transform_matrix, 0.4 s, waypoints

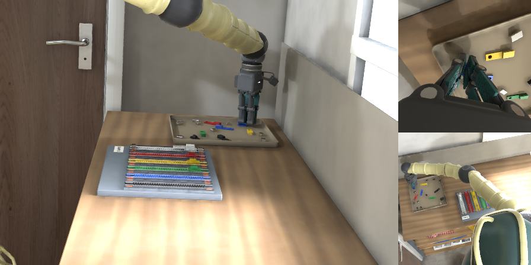R 964 -160 32, 1 0 -100, -91 -42 -1, 6. Base. Camera -390 -1676 509, 59 77 -26, 80 -59 6
matrix: 0.424 -0.906 0.006 0.964 -0.906 -0.424 0.000 -0.160 0.003 -0.006 -1.000 0.032; gripper: 0.006
base: 0.000 0.000 0.000

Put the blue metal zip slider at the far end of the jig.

matrix: 0.424 -0.906 0.007 0.963 -0.906 -0.424 -0.002 -0.161 0.005 -0.006 -1.000 0.046; gripper: 0.000
